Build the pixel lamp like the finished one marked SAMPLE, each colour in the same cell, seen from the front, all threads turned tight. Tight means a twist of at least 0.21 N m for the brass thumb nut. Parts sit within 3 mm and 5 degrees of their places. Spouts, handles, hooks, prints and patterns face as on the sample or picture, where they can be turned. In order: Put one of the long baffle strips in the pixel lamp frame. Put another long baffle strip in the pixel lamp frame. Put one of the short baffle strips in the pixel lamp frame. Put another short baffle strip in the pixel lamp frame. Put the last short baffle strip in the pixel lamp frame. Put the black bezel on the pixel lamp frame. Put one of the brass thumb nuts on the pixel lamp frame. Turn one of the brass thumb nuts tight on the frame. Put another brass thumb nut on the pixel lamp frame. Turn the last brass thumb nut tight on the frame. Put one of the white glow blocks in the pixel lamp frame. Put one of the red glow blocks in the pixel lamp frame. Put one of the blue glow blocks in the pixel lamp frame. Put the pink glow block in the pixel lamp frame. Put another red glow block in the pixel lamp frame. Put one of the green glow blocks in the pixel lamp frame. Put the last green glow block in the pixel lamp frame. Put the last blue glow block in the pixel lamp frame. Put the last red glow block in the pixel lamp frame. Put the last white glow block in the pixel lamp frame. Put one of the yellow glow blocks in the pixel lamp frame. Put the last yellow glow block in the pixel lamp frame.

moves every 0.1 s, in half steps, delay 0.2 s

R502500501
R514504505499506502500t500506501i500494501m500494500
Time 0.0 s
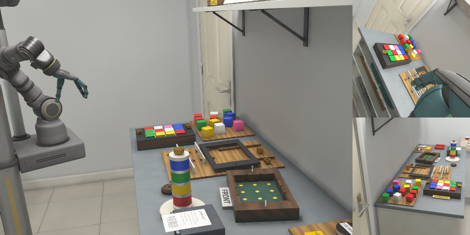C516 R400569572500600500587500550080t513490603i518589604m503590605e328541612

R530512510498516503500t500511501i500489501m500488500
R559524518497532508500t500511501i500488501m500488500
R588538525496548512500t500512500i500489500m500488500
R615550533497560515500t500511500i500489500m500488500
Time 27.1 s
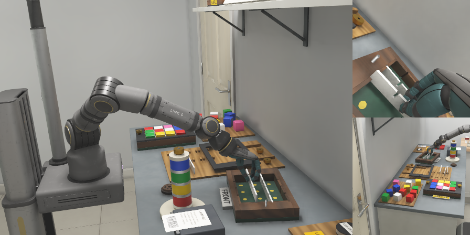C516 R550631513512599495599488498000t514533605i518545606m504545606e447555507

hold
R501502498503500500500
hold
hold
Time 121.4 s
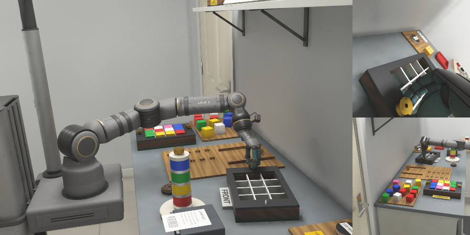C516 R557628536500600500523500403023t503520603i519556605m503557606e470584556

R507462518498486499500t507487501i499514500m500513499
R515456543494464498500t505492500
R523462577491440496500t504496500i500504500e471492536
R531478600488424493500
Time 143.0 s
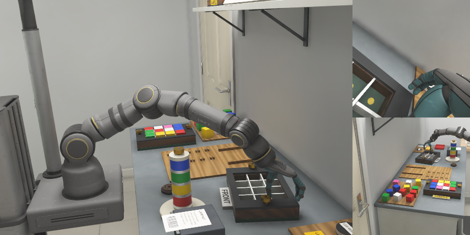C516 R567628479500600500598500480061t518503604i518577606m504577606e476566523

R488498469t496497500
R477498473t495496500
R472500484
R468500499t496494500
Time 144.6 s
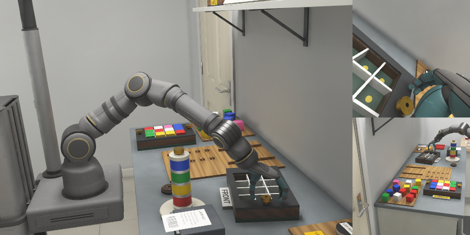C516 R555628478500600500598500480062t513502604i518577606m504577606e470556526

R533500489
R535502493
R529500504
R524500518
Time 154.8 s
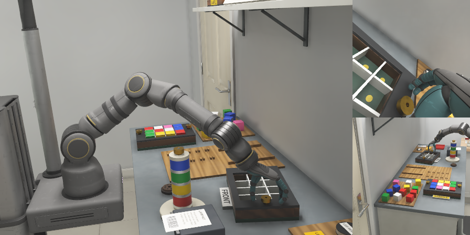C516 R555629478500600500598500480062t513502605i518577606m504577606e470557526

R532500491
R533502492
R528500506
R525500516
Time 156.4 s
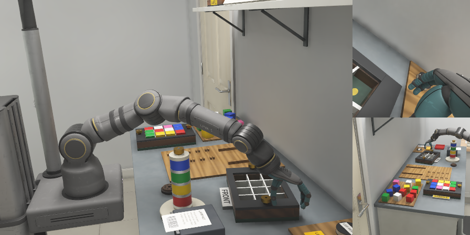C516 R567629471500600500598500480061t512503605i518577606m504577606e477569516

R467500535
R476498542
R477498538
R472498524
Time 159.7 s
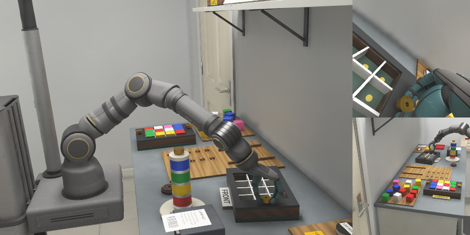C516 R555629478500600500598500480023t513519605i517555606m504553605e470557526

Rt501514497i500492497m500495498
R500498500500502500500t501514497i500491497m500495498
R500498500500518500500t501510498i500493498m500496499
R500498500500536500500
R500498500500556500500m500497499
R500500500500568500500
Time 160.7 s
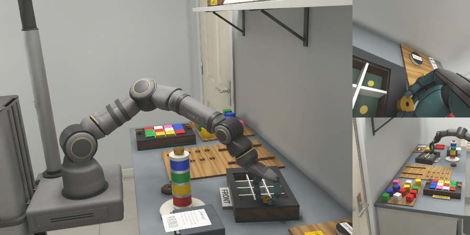C516 R555629478500600501577501437020t512521604i518554605m503552605e472563537

R500498500498592499500
R500498500500584500500t504513497
R500498500500572500500
R498498499500558500500
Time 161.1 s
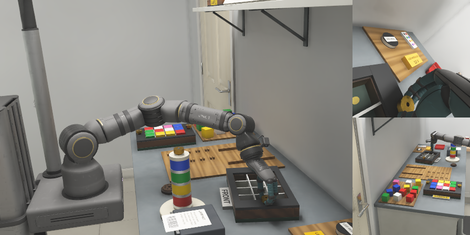C516 R555629478501600500530500405019t510521604i517554605m503553605e476579543

R498498499499536502500t507513497m501494498
hold
hold
hold
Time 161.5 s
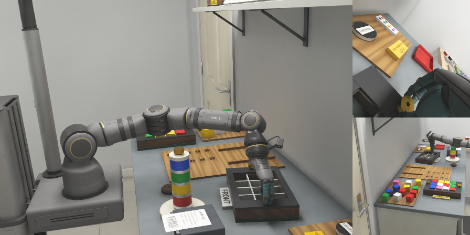C516 R555629478500600499499499400019t509521604i518554605m504553605e480585536

Rt506510498i500493498m500496498
Rt502503500i500498500m500499500
Rt500499500i500501500m500501500
Rt500499500i499501500m500501500
Rt500498500i500502500m500502500
Rt500498500i500502500m500502500
Rt501495500i500506500m500507500
Rt502496500m500507500
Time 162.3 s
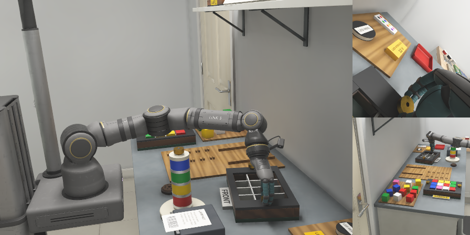C516 R555629478500600499498499400024t509519604i518556605m504555606e480585535

Rt503498500i500505500
hold
R500498500
R502496501
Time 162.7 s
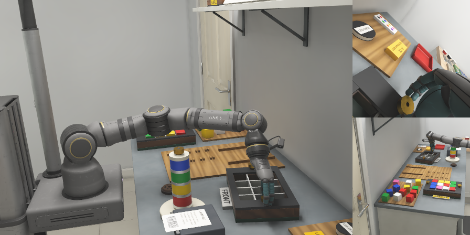C516 R555629478500600500498500400034t512515604i518562605m504562606e480585535

R503494502501496498500
R504496501501468498500e488492533
R502498501501436498500
R498498499500412500500
R498498499500406500500
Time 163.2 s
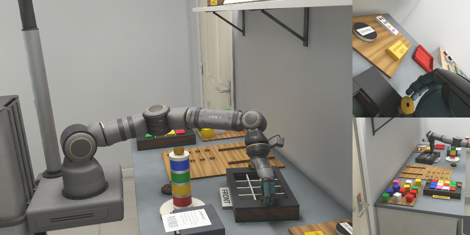C516 R555629478500600500503500400034t512515604i518563605m504562606e480585536

R498500499499404502500e474420505
R498500499497410500500
R498500499498436499500
R500498500498468499500
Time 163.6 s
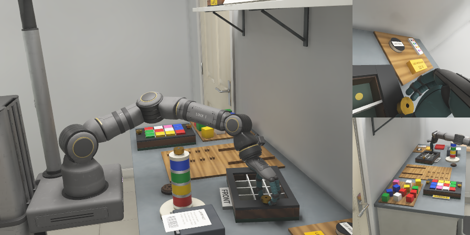C516 R555629478500600501555501416034t512516604i518563605m504562606e475574543

hold
hold
hold
R498500496
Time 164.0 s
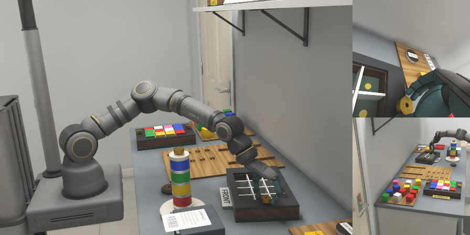C516 R555629478501600500576499435034t512516604i518563605m504562606e472566540

hold
R498500496502500501500
hold
hold
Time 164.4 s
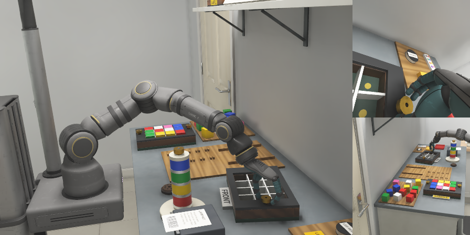C516 R555629478500600500576499435034t512516604i518563605m504562606e472566540

R500500500
hold
Rt501503500i500497500m500497500
Rt501505500i500495500m500494500
Ri500495500
Rt500504500i500495500m499494499
Rt500501500i500495500m499494499
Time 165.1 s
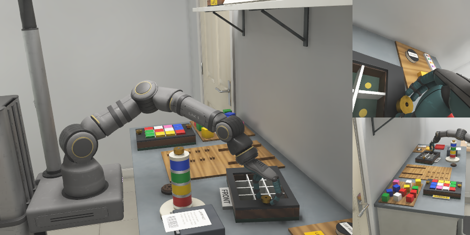C516 R555629478500600500576500435030t513518604i518560605m504560606e472566540

Rt500498500i500495500m500495500
Ri500499500m500495500
Rt501509498i500495498m500499499
Rt502519495i499489496m500496497
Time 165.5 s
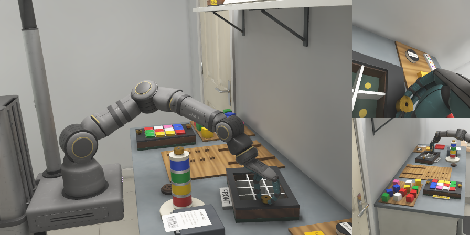C516 R555629478500600500576500435023t513518604i518555606m503553605e472566540

Rt502523494i499486495m501495497
R500498500500502500500t502520494m501494497
R501498498500516500500t502520494i500486495m501493497
R501498498500532500500
R500498500498544499500t502521493
R500500500498548499500t504523493i498485495
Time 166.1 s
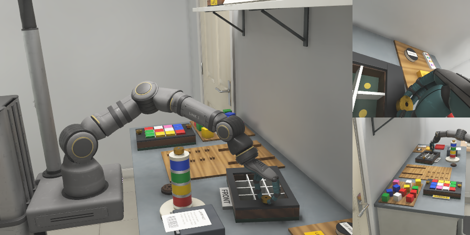C516 R555629478500600500573500431019t512521604i518554605m504552604e473566540

R500498497500548500500t505524492m500492497
R500498497500548500500t507524492
R498498496500550500500t509524492
R498498496500550500500
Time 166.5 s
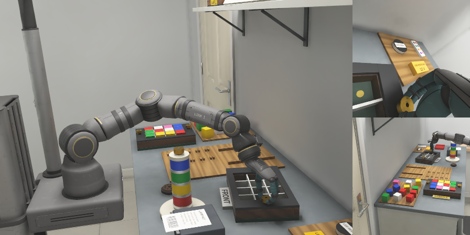C516 R555629478500600500550500414019t508522604i518553605m504553605e474574544

R498500496500550500500e514540481
R498500499500548500500t511524491i499485494
R498498499500548500500
R497498498500546500500
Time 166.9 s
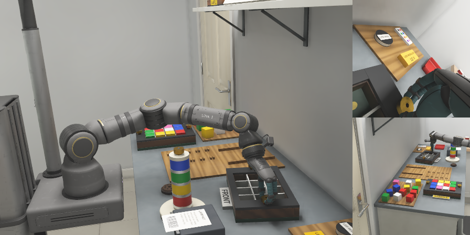C516 R555629478500600500523500403019t507522604i518553605m504553605e477581542

R497500498500534500500t513525491
hold
Rt515525491
R498498499
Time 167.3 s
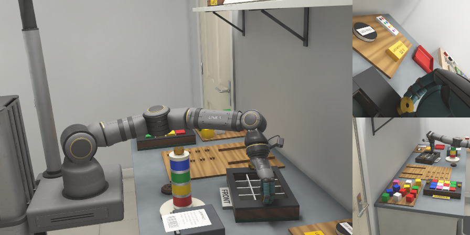C516 R555629478500600500499500400018t506522604i518552605m504553605e480585536

Rt516525491
hold
Rt512520494i499489496m500493497
Rt505507499i500496499m500498499
Rt500499500i500501500m500501500
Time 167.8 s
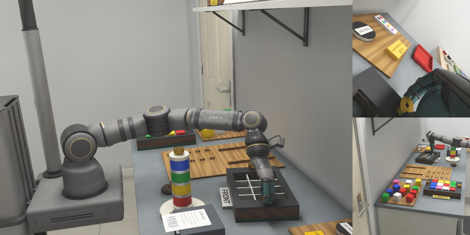C516 R555629478500600500498500400019t507521604i518552605m504553605e480585535

Rt500499500i500501500m500501500
Rt500498500i499502500m500502500
Rt501498500i499502500m500503500
Rt502495500i500506500m500506500
Rt505495500i500508500m500507500
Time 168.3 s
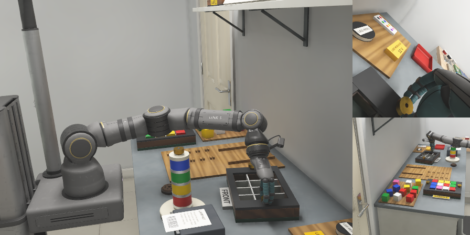C516 R555629478500600500498500400023t506519604i518554605m504555605e480585535

Rt505498501
Ri500503500m499503500
R500500500500494500500t503501500
R500500500500468500500t502501500
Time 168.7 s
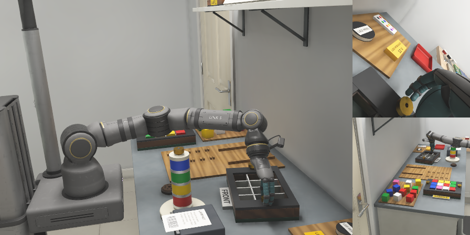C516 R555629478500600500497500400035t510515604i518562605m504562605e480585535

R500500500500436500500
R500498500500412500500e470452557
R498498499500404500500
R500498497500404500500
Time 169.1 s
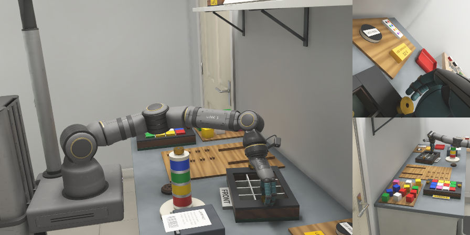C516 R555629478500600500514500401034t512516604i518563605m503563605e478583539

R498500499500410500500
R498500499498438499500
R500498500498468499500
hold
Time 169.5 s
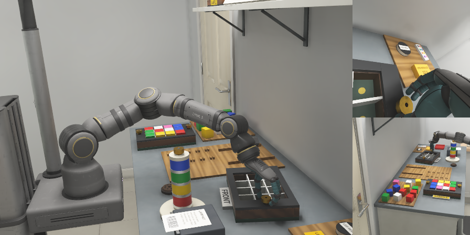C516 R555629478500600501566501425034t513516604i518563605m503563605e473570542

hold
hold
Rt500503500i500498500m500497500
Rt500505500i500495500m500495500
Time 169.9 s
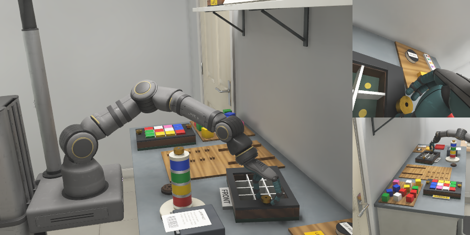C516 R555629478501600500576500435034t513516604i518563605m503563605e472565540

hold
Rt500504500i500495500m500495500
Rt500499500i500495500m500495500
Ri500495500m500495500
Ri500495500m500495500
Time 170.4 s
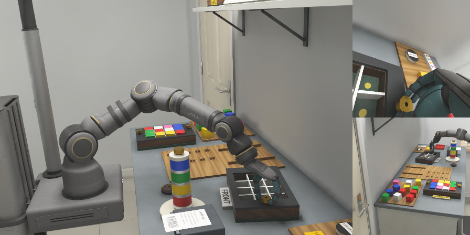C516 R555629478500600500576500435025t513519605i518557605m503557605e472565540

Ri500501500m500495500
R498500499t500501500i500499500m500499500
Rt501512498i499492498m500497499
Rt502520495i499487496m501495497
Rt501517496
R498500499500502500500t501518495i499487495m500493497
R498500499500516500500
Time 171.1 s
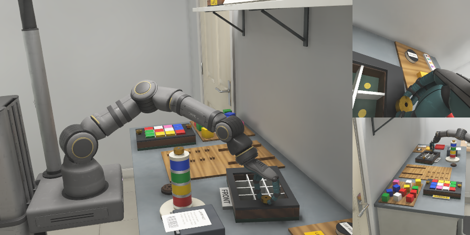C516 R555629478500600500576500435020t513520604i518554606m503553605e472565540

R498500499500532500500t501520494i499486495m500493497
R498500499500544500500t501523493i499485495m501492497
R497500498500548500500t503525491i499483493m501491496e513554522
R497500498500550500500
